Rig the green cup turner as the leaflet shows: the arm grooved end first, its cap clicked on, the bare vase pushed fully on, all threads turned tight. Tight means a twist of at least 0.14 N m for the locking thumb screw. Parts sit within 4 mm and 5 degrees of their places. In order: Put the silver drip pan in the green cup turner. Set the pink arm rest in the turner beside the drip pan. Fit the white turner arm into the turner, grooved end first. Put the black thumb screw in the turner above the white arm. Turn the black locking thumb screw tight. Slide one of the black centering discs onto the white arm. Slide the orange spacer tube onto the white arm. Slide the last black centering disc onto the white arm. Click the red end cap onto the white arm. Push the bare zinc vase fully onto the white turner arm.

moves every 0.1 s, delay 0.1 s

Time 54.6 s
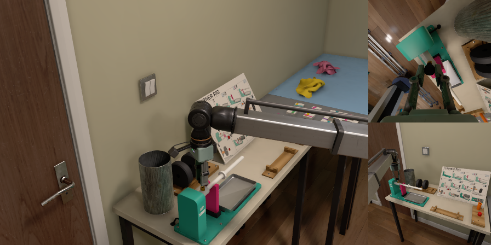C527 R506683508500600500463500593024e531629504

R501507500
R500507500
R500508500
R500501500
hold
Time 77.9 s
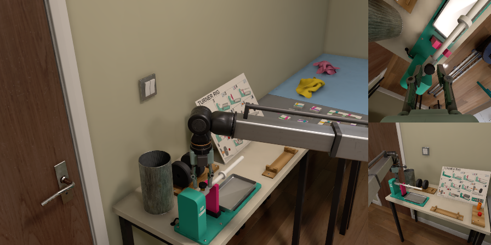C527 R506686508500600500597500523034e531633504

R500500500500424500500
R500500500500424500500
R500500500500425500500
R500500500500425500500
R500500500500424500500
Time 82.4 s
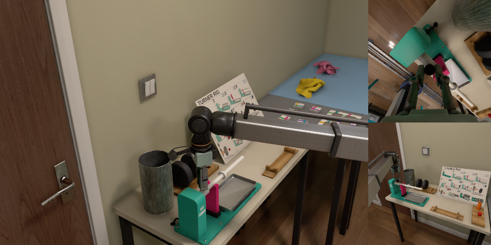C527 R506687508500600500499500600024e531633504

R501500500500576500500
R501500500500576500500
R501500500500576499500
R501500499500576500500
R500500499500576500500
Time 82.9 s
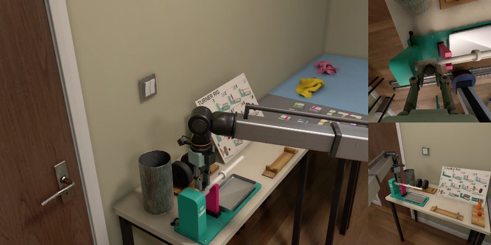C527 R506687508500600500586500551024e531633504

R500500499500575500500
R500500499500575500500
R500499500500576500500
R500499500500576500500
R500499500500576500500
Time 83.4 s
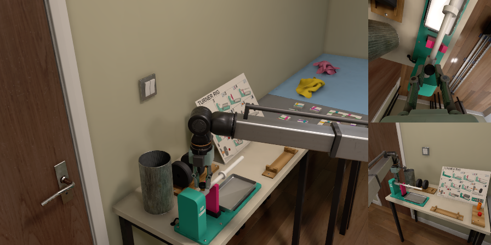C527 R506687508500600500588500452024e531633504

R500499500500576500500
R500499499500573500500
R500499499500561500500
R500499500500545500500
R500499500500527500500
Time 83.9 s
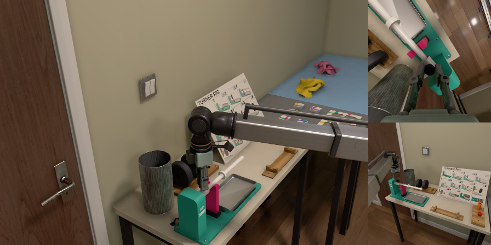C527 R506687508500600500516500401024e531633504

hold
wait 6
R500498500
hold
hold
R500499500500492500510
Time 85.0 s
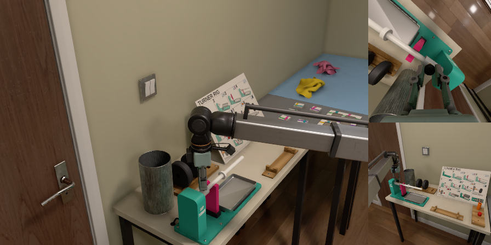C527 R506687508500600500504500400024e531633504

R500499500500481500500
R500499500500462500500
R500501500500445500500
R500501500500433500500
R500500500500427500500
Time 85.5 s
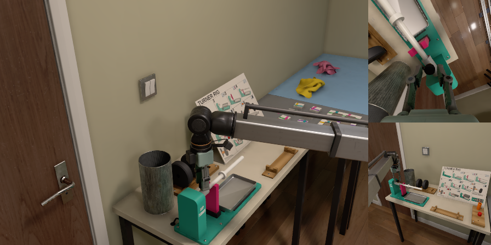C527 R506687508500600500553500415034e530633504

R500500500500425500500
R500500500500424500500
R500500500500424500500
R500500500500424500500
R500500500500425500500
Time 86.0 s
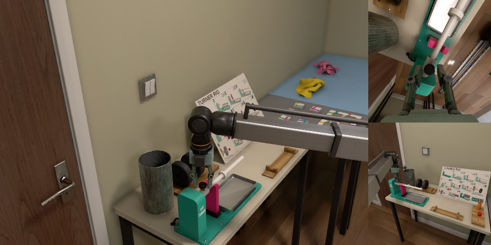C527 R506687508500600500600500502034e531633504

R500500500500425500500
R500500500500425500500
R500500500500424500500
R500500500500424499500
R500500500500424499500
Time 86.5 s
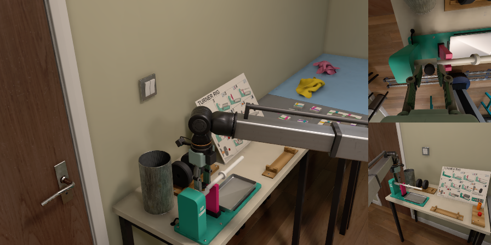C527 R506687508500600500549500587034e531633504

R500500500500424499500
R500500500500424500500
R500500500499425500500
R500500500500425500500
R500500500500425500500
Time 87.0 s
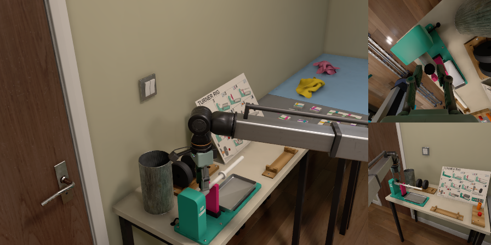C527 R506687508500600500450500587034e531633504

R500500500500424500500
R500500499500424500500
R500500500500424500500
R500500500500424500500
R500500500500424500500
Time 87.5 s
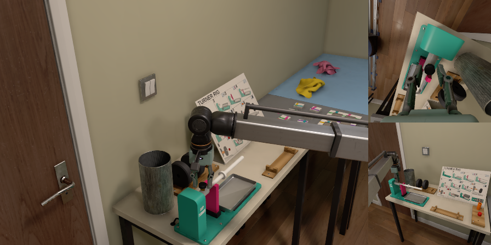C527 R506687508500600500400500501034e531633504

R500500500500425500500
R500500500500427500500
R500500500500439500500
R500500500500455500500
R500500500500473500500
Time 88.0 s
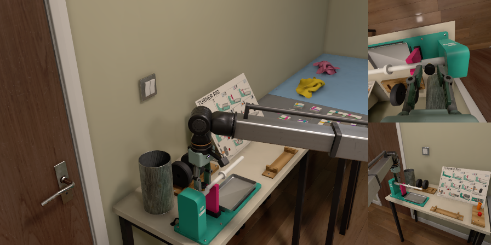C527 R506687508500600500438500421034e531633504

hold
hold
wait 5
R500501500
hold
hold
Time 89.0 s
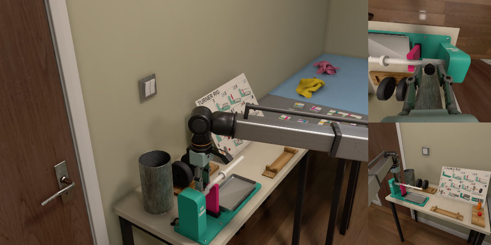C527 R506687508500600500448500415034e531633504

R500500500500508500482
R500500500500519500500
R500500500500537500500
R500500500500552500500
R500500500500563500500
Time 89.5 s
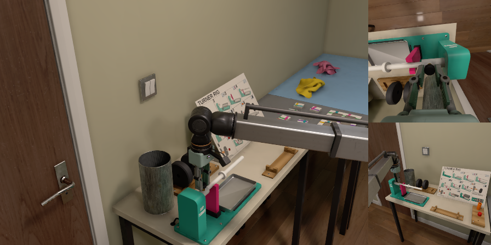C527 R506687508500600500424500435024e531633504

R500500500500568500500
R500500500500570500490
R500500500500571500500
R500500500500571500500
R500500500500571500500
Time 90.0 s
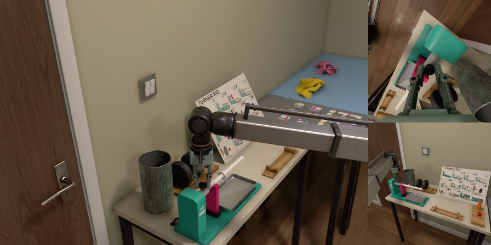C527 R506687508500600500403500524024e531633504

R500500500500571500500
R500500500500571500500
R500500500500571500500
R500500500500571500500
R500500500500570500500
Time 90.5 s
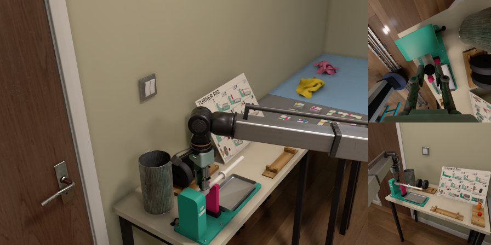C527 R506687508500600500465500594024e531633504

R500500500500570500500
R500500500500570500500
R500500500500571500500
R500500500500571500500
R500500500500571500500
